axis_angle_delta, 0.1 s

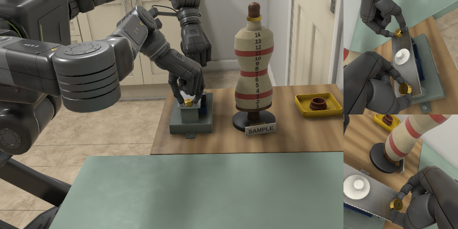R 465 -82 96, -1 -1 -100, 99 -10 -1, 11, tips 15 28 124, 16 64 125, 7 44 64, -10 42 57, -22 42 52. L 466 75 96, 0 0 -100, -24 97 0, 10, tips 18 -30 124, 15 -67 125, 6 -43 68, -9 -40 60, -21 -40 55. Base. Camera 559 -919 518, -15 86 -48, 99 11 -10

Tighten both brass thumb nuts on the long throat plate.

right position: 0.0 -0.1 0.0; rotation: 0.01 -0.01 1.00 17.3; gripper: 0.6; thumb: 0.1 0.7 -0.1; index: 0.1 -0.4 -0.1; middle: 0.0 0.0 0.9; ring: 0.0 -0.1 0.8; little: 0.1 -0.2 0.7
left position: -0.1 0.0 0.0; rotation: -0.01 0.01 1.00 17.4; gripper: 0.9; thumb: -0.2 -0.2 0.0; index: 0.0 -0.1 0.0; middle: 0.0 0.0 0.6; ring: -0.1 0.0 0.6; little: 0.0 0.0 0.5
base: 0.0 0.0 0.0
